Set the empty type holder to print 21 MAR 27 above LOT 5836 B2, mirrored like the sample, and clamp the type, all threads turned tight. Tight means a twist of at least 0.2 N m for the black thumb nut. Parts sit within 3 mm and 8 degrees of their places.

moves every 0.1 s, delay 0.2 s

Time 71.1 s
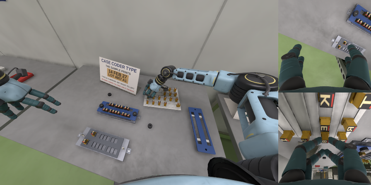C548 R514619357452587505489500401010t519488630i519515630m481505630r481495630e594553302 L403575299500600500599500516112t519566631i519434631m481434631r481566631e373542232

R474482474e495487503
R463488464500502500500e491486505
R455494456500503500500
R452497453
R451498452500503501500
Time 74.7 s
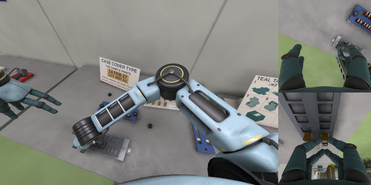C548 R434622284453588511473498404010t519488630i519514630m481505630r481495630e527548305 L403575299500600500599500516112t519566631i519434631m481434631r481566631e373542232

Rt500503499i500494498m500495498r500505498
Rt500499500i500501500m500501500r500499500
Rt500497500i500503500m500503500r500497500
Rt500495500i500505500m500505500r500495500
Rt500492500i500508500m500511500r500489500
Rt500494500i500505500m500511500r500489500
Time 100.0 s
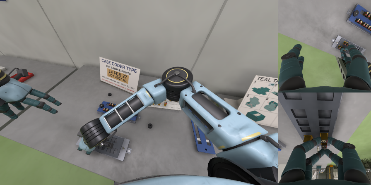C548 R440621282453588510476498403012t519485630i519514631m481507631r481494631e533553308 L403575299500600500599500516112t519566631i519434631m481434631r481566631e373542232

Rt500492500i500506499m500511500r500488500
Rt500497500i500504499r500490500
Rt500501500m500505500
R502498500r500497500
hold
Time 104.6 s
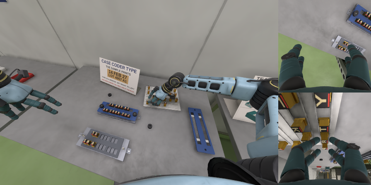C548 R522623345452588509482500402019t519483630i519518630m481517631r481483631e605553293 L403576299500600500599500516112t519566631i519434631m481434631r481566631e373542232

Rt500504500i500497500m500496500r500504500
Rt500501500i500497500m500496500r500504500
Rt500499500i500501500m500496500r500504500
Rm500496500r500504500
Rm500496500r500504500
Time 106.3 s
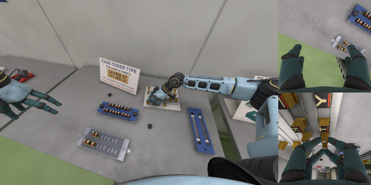C548 R522623345452588509482500402010t519487630i519514630m481505630r481495630e605552293 L403576299500600500599500516112t519566631i519434631m481434631r481566631e373542232

R487476489500501500500
R474481480e493489506
R462487471499502500500e486489512
R454493465500502500500e481491516
R450496461500502500500e476492519
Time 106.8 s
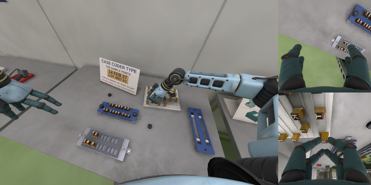C548 R517614341452587509481500402010t519487630i519514630m481505630r481495630e604548294 L403575299500600500599500516112t519566631i519434631m481434631r481566631e373542232

R449498460500502500500e471492521
R449499460500502501500e466492522
R449500460499502501500
R449499460499503501500
R449499460
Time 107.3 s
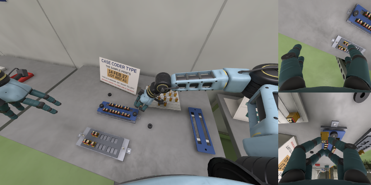C548 R498612327453588511478500402010t519487630i519514630m481505630r481495630e595545301 L403575299500600500599500516112t519566631i519434631m481434631r481566631e373542232

R449499460500503500500
R448499460e445498516
R449500460500503501500e442500512
R449499461e439500507
R450499461500502501500
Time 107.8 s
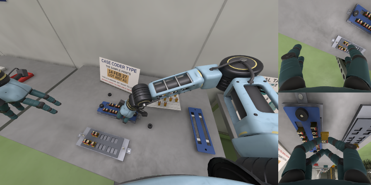C548 R473613309454588512474500403010t519487630i519514630m481505630r481495630e569544311 L403575299500600500599500516112t519566631i519434631m481434631r481566631e373542232

R454500464500502501500
R460501468500502501500
R469502475500502501500
R479503482
R489503490
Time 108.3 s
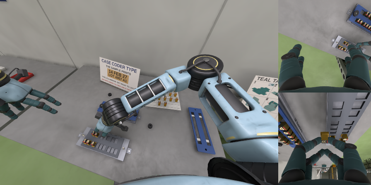C548 R453613295454588514471500404010t519487630i519514630m481505630r481495630e547545311 L403575299500600500599500516112t519566631i519434631m481434631r481566631e373542232

hold
hold
R501499499
hold
hold
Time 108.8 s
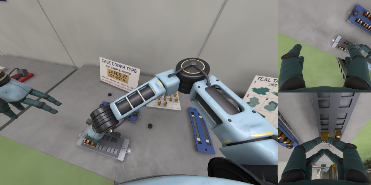C548 R448614291454588514470500405010t519487630i519514630m481505630r481495630e543547311 L403575299500600500599500516112t519566631i519434631m481434631r481566631e373542232

R500505499499500500500
R500510499498499501500
R501514499
R501514500e499506500
R502512500
R501510499
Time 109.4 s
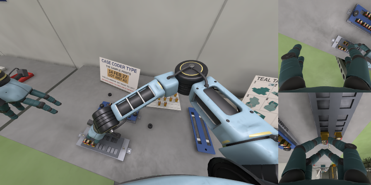C548 R448618291453587512471498404010t519487630i519514630m481505630r481495630e543549311 L403575299500600500599500516112t519566631i519434631m481434631r481566631e373542232

R501507499
R501506499
hold
hold
R501500499
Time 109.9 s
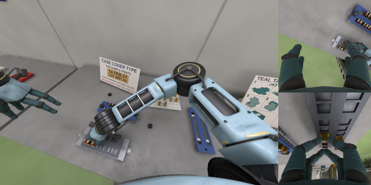C548 R448621291453587512471498404010t519487630i519514630m481505630r481495630e542550311 L403575299500600500599500516112t519566631i519434631m481434631r481566631e373542232

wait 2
Rt500506498i500489496m500489495r500511495
Rt500501500i500500499m500501500r500501500
Rt500498500i500502500m500502500r500498500
Rt500496500i500504500m500504500r500496500
Rt500492500i500507500m500512500r500488500
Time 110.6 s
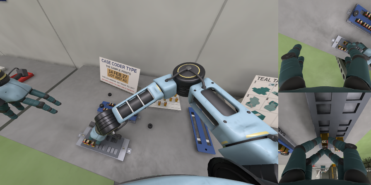C548 R448622291453587512471498404013t519486630i519516630m481507631r481493631e542551311 L403575299500600500599500516112t519566631i519434631m481434631r481566631e373542232

Rt500492500i500507500r500488500
Rt500497501i500503501
Ri500499501m500505500
hold
R501498499
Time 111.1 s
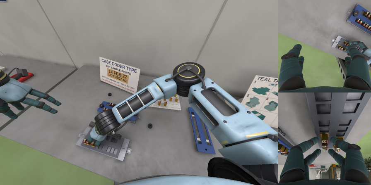C548 R448621291453587512471498404025t519479631i519521631m481519631r481481631e542550311 L403575299500600500599500516112t519566631i519434631m481434631r481566631e373542232

R501497499r500499500
R501495499
R502492499
R502489499
R504486501
R508484505
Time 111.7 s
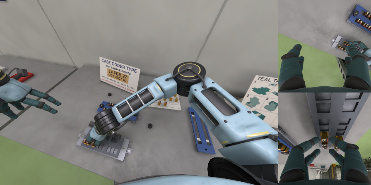C548 R448620291453587512471498404024t519480631i519520631m481520631r481480631e543549311 L403575299500600500599500516112t519566631i519434631m481434631r481566631e373542232

R518486514
R532490524500499500500e538489505
R543494533
R550497537500498500500
R552498539
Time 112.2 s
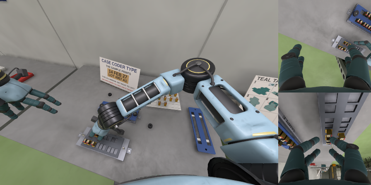C548 R455615297453587512472498404024t519480631i519520631m481520631r481480631e554546312 L403575299500600500599500516112t519566631i519434631m481434631r481566631e374542232

R553499540501498499500e557496493
R553500540e555495489
R553500540e552497486
R553500540500499500500e550500483
R553500541500498500500
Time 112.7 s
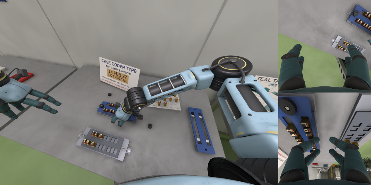C548 R477614313453587511474498403024t519480631i519520631m481520631r481480631e578544309 L403575299500600500599500516112t519566631i519434631m481434631r481566631e373542232

R554500541
R553500541501498499500
R553500540
R553500540
R553500540501499499500
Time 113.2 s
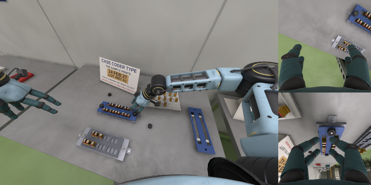C548 R499614331452587510476498403024t519480631i519520631m481520631r481480631e596546300 L403575299500600500599500516112t519566631i519434631m481434631r481566631e373542232

R553500540501498500500
R553499540
R553500540500498500500
R553499540e505502495
R552500540501498499500
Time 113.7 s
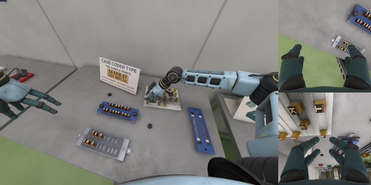C548 R521614348452587509479499402024t519480631i519520631m481520631r481480631e605550293 L403575299500600500599500516112t519566631i519434631m481434631r481566631e373542232

R552499541
R552500540
R550500538501499499500
R546502535
R538504529501499499500
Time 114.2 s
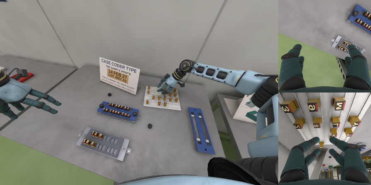C548 R544614365452587508481499402024t519480631i519520631m481520631r481480631e604551294 L403575299500600500599500516112t519566631i519434631m481434631r481566631e373542232

R527508521
R516509512
R508510506
R503511501
R501512499
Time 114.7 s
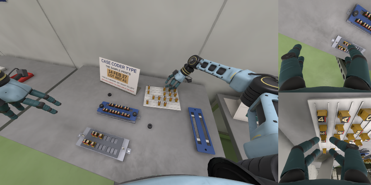C548 R557617375452587508482500402024t519480631i519520631m481520631r481480631e600554297 L403575299500600500599500516112t519566631i519434631m481434631r481566631e373542232

R500512499500500500500
R500510499
R500507499
hold
hold
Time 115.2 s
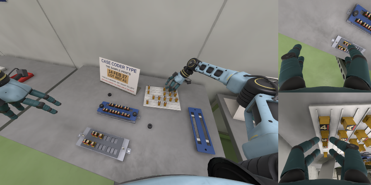C548 R557622376452587508482499402024t519480631i519520631m481520631r481480631e599556298 L403575299500600500599500516112t519566631i519434631m481434631r481566631e373542232

hold
hold
hold
R499499499
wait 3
Rt500506500i500494500m500495500r500505500
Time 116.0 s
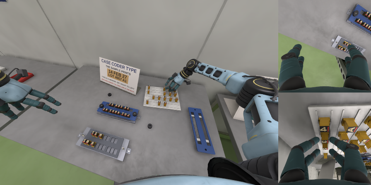C548 R557622376452588508482500402024t519480631i519520631m481520631r481480631e599556298 L403575299500600500599500516112t519566631i519434631m481434631r481566631e373542232

hold
Rt500506500m500495500r500505500
Rt500506500i500494500m500495500r500505500
Rt500501500i500499500m500495500r500505500
Rm500495500r500505500
Rm500495500r500505500
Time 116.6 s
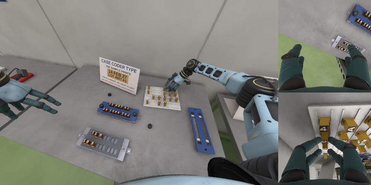C548 R557622376452587508482500402013t519486632i519515632m481514631r481486631e599556298 L403575299500600500599500516112t519566631i519434631m481434631r481566631e373542232

Ri500499499m500495500r500505500
Rm500495500r500505500
Rm500495500r500505500
Rt500507498i500490497m500493497r500507497
Rt500512495i500482492m500486492r500514492
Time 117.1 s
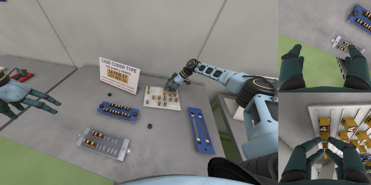C548 R557622376452588508482500402014t519485632i519516632m481507631r481493631e599556298 L403575299500600500599500516112t519566631i519434631m481434631r481566631e373542232

R500498499t500516492i500475488m500479487r500520487
R500489499t500515493m500480488
R499480497
R493474492r500519489
R485475485
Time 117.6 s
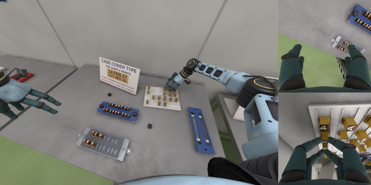C548 R557620375452588508482500402010t519488630i519514631m481505630r481495630e600555297 L403575299500600500599500516112t519566631i519434631m481434631r481566631e373542232

R471480474500501500500
R459488464e514488488 Le500499500
R451494457500502500500
R448497454
R448498453499502501500
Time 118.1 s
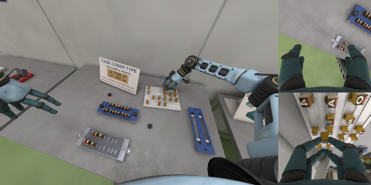C548 R544613365453588510481500402010t519488630i519514631m481505630r481495630e605550293 L403575299500600500599500516112t519566631i519434631m481434631r481566631e373542232

R447499453
R447500453499502501500
R447500453
R447499452500502501500e489492510
R448499452e483490514
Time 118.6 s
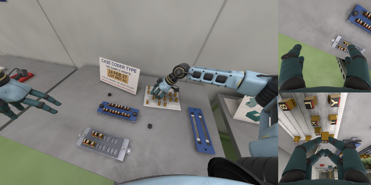C548 R524613348453588510478500402010t519488630i519514631m481505630r481495630e606549292 L403575299500600500599500516112t519566631i519434631m481434631r481566631e373542232

R448499453500501501500
R448499453499501500500
R448499453499502500500
R448499453
R449499453500502501500
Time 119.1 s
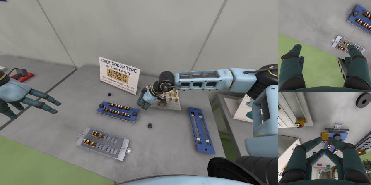C548 R499612327454588512475500403010t519488630i519514631m481505630r481495630e596544300 L403575299500600500599500516112t519566631i519434631m481434631r481566631e373542232

R449499453500502501500
R449500453e447498520
R448500453499502501500e443499518
R448499454500502501500e439500514
R449499454500502501500e437504509
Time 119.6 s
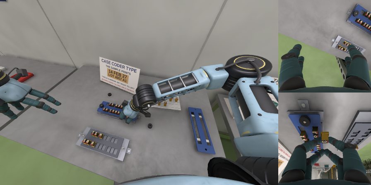C548 R477612308454588513473500404010t519488630i519514631m481505630r481495630e575543310 L403575299500600500599500516112t519566631i519434631m481434631r481566631e373542232

R449499453500502501500e433505503
R450499454e434506498
R453499457500502501500e439505494
R458501461e444507490
R467504469e457507490
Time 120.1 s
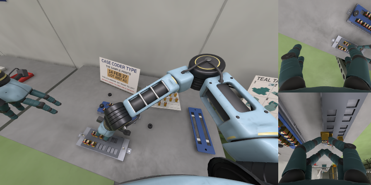C548 R455613290454588514470500405010t519488630i519514631m481505630r481495630e548545311 L403575299500600500599500516112t519566631i519434631m481434631r481566631e373542232

R477505478499501501500
R488504489
hold
R500500498500500500500
R501500499
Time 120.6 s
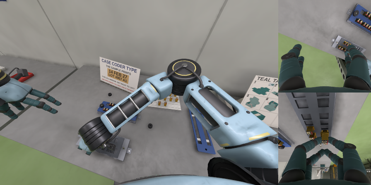C548 R445614281454588514469499405010t519488630i519514631m481505630r481495630e535547309 L403575299500600500599500516112t519566631i519434631m481434631r481566631e374541232

hold
hold
R502505500498498501500
R502511501497496501500
R502514501497496501500
R502514501
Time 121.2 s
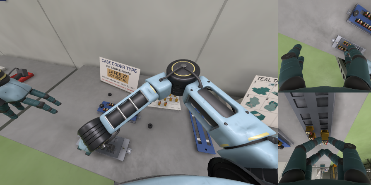C548 R445615281454588513470498405010t519488630i519514631m481505630r481495630e536548309 L403575299500600500599500516112t519566631i519434631m481434631r481566631e374542232

R501512500
R501510499i500475487
R501508499
R501506499
R501504499
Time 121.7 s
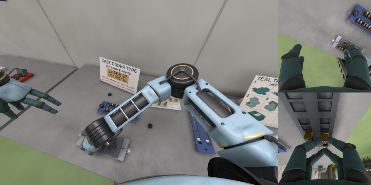C548 R445620281453588510473496404010t519488630i519514631m481505630r481495630e536551309 L403575299500600500599500516112t519566631i519434631m481434631r481566631e373542232

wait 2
Rt500510496i500481492m500485492r500515492
Rt500504499i500493498m500495498r500505498
Rt500499500i500501500m500501500r500499500
Rt500497500i500503500m500503500r500497500
Rt500495500i500505500m500505500r500495500
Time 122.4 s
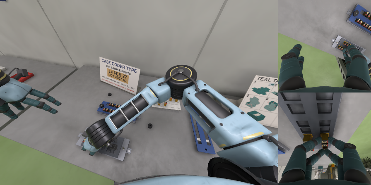C548 R445622281453588510473496404012t519487631i519515631m481506631r481493630e536552309 L403575299500600500599500516112t519566631i519434631m481434631r481566631e373542232

Rt500492500i500508499m500512500r500489500
Rt500494500i500505499r500489500
Rt500497500i500501499m500509500
R502499500i500499500r500495500
R502498500
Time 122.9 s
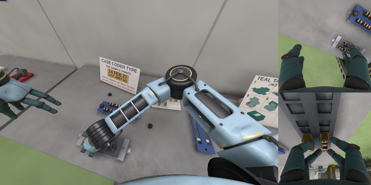C548 R445622281453588510473496404025t519480631i519522631m481518631r481482630e536552309 L403575299500600500599500516112t519566631i519434631m481434631r481566631e373542232

Rt500499501r500499501
R501496499
R501495499
R501490499
R502486500t500501500
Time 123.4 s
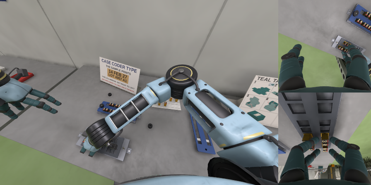C548 R445621281453588510473496404025t519479631i519521631m481520631r481480631e536551309 L403575299500600500599500516112t519566631i519434631m481434631r481566631e373542232

R507483503e507488502
R516483509500499500500 Le500500501
R530487519
R543492528500498500500
R552495535e560490507
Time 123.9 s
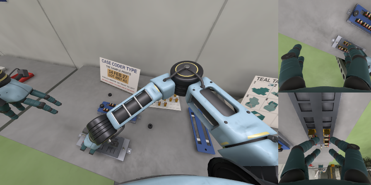C548 R449615284453588510473496404024t519480631i519521631m481520631r481480631e542548311 L403575299500600500599500516112t519566631i519434631m481434631r481566631e374542232

R557498538501498500500e565490502
R558499538e567491497
R558500538501498499500e568494492
R558500538e565495486
R558500539500498499500e563497481
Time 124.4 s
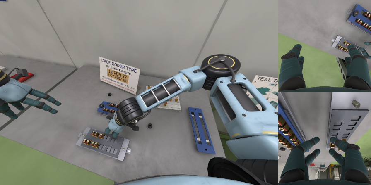C548 R472614299452587509476497403024t519480631i519521631m481520631r481480631e570544311 L403575299500600500599500516112t519566631i519434631m481434631r481566631e373542232

R558500539500498500500e561499476
R558500539501498500500
R558500538501498500500
R558500538501498499500
R558500539501498499500
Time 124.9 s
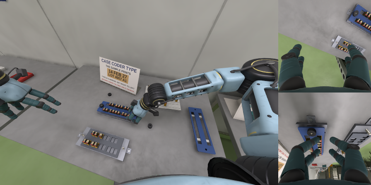C548 R496614316452587508479497402024t519480631i519521631m481520631r481480631e595544301 L403575299500600500599500516112t519566631i519434631m481434631r481566631e373542232

R558500539
R558500539501498499500e529505473
R558500538e522504477
R558500538501498499500
R558501538
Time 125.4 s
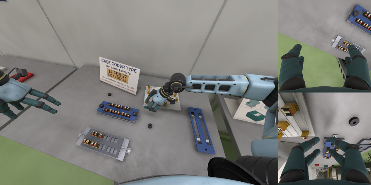C548 R517614331452587508481498402024t519480631i519521631m481520631r481480631e608547290 L403575299500600500599500516112t519566631i519434631m481434631r481566631e373542232

R558500539501498500500
R557500539
R557500539501498500500
R556500538501498499500
R553501535
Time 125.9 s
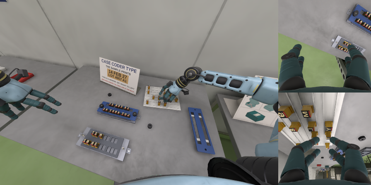C548 R544614349451587507484499401024t519480631i519521631m481520631r481480631e614550283 L403575299500600500599500516112t519566631i519434631m481434631r481566631e373542232

R547502531501499499500
R537505524
R525508517501499499500
R513510509
R506511503
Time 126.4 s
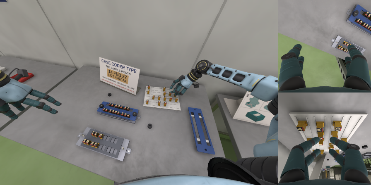C548 R563616361451587506486499401024t519480631i519521631m481520631r481480631e612551286 L403575299500600500599500516112t519566631i519434631m481434631r481566631e373542232

R502511500e497500504
R500512499 Le500502502
R500511499
R500509499
hold
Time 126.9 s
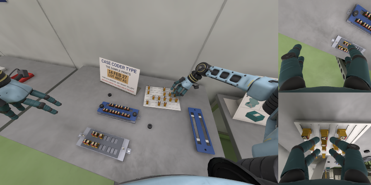C548 R564621362452588506487500401024t519480631i519521631m481520631r481480631e611553287 L403575299500600500599500516112t519566631i519434631m481434631r481566631e373542232

hold
hold
hold
Rt500506499i500496500m500496500r500506499
hold
Rt500506500i500496500m500496500r500505500
